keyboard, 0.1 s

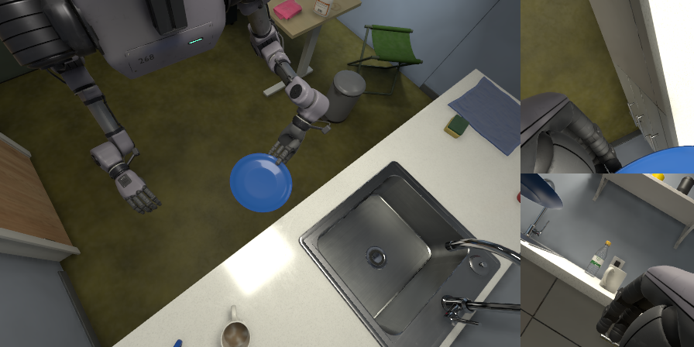R -293 889 280, 50 77 -39, 49 -62 -61, 31, tips 15 24 124, 23 70 125, 5 70 125, -13 70 122, -33 71 109. L 126 754 380, -61 8 -79, -4 -100 -6, 0, tips 16 -39 123, 21 -52 124, 5 -52 124, -11 -49 121, -29 -51 109. Base. Camera 1791, 8 91 41, 100 -9 0

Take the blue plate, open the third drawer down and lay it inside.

B -6 -25 -0.2
